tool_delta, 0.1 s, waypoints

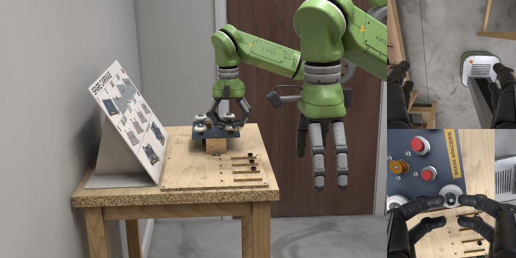R 85 435 1393, 0 100 0, 98 0 -20, 18, tips 18 -17 131, 18 17 131, -18 16 130, -18 -16 130. L 203 327 800, 0 100 0, 1 0 100, 126, tips 18 74 147, 18 -74 147, -18 -74 147, -18 74 147. Base. Camera 1336, -1 30 95, 100 5 0

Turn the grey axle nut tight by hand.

R508514499499500389501t500500500i500500500m500500500r500500500 L500499500500500500500 B500500500
